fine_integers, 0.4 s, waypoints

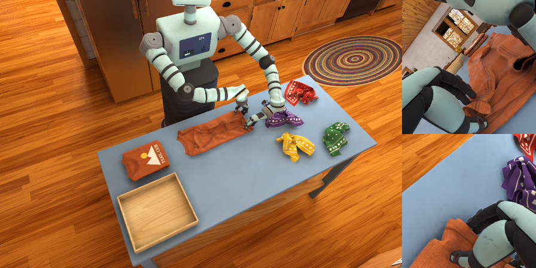R 408 142 864, -3 -37 -93, 8 93 -37, 31, tips 13 18 104, 18 61 105, 3 61 105. L 520 147 864, 4 -42 -91, -8 91 -42, 30, tips 13 -18 104, 18 -61 105, 3 -61 105. Base. Camera 1202 -522 2098, -50 27 -82, 43 90 3
40825,14151,86380,-1380,-30663,5884,3052,1302,1780,10422,1782,6088,10510,340,6098,10544,51979,14696,86384,-1276,30479,-6676,3034,1255,-1787,10445,1819,-6068,10530,321,-6093,10516,0,0,0

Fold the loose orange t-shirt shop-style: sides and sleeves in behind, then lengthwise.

40786,13806,86618,-1389,-30651,5887,3061,1302,1795,10503,1762,6118,10526,349,6099,10516,52002,14228,86779,-1285,30479,-6688,2975,1251,-1795,10440,1724,-6013,10520,322,-6036,10522,-4,7,0
